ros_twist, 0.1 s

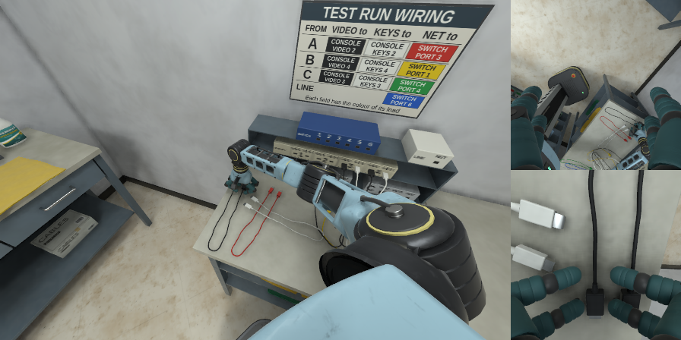R 554 -321 4, -2 3 -100, 81 59 0, 24, tips 19 -20 108, 19 20 107, -19 19 108, -19 -19 108. L 501 277 574, 0 0 -100, 91 -43 0, 112, tips 19 66 131, 19 -66 131, -19 -66 131, -19 66 131. Base. Head -38 45. Camera 119 -51 646, 55 -44 -71, -62 -79 0

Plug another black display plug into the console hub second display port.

right_twist: {linear: {x: -0.004, y: -0.001, z: -0.025}, angular: {x: 0.00, y: 0.00, z: 0.00}}
right_gripper: {position: 0.027}
right_thumb: {thumb_x: 0.000, thumb_y: 0.000, thumb_z: 0.000}
right_index: {index_x: 0.000, index_y: 0.000, index_z: 0.000}
right_middle: {middle_x: 0.000, middle_y: 0.000, middle_z: 0.000}
right_ring: {ring_x: 0.000, ring_y: 0.000, ring_z: 0.000}
left_twist: {linear: {x: 0.000, y: 0.000, z: 0.000}, angular: {x: 0.00, y: 0.00, z: 0.00}}
left_gripper: {position: 0.112}
left_thumb: {thumb_x: 0.000, thumb_y: 0.000, thumb_z: 0.000}
left_index: {index_x: 0.000, index_y: 0.000, index_z: 0.000}
left_middle: {middle_x: 0.000, middle_y: 0.000, middle_z: 0.000}
left_ring: {ring_x: 0.000, ring_y: 0.000, ring_z: 0.000}
cmd_vel: {linear: {x: 0.000, y: 0.000}, angular: {z: 0.00}}
head: {pan: 0.00, tilt: 0.00}
